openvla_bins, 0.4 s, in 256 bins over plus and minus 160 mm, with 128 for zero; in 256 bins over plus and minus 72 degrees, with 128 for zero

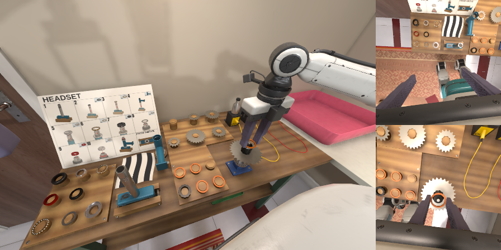R 217 57 441, 1 77 64, 96 -19 22, 43. L -244 36 97, 0 77 64, 89 -30 35, 128. Base. Camera 474, 0 -77 -64

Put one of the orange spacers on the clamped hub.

128 131 130 128 128 128 69 128 128 128 128 128 128 255 128 128 128
